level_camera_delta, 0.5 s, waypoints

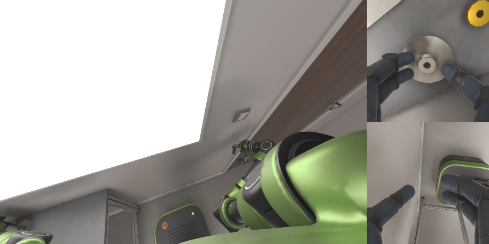R 349 751 342, -15 99 2, 48 9 -87, 32, tips 0 -25 146, 12 24 146, -12 24 146. L -871 851 -16, 3 100 -5, -94 4 33, 33, tips 0 25 145, 12 -25 147, -12 -25 146. Base. Camera 1678, 0 77 64, 100 0 0

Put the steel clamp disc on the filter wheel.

R500500500500500500501t500499499i500499500m500500500 L500508500501500501494t500496500i500505500m500504500 B500500500
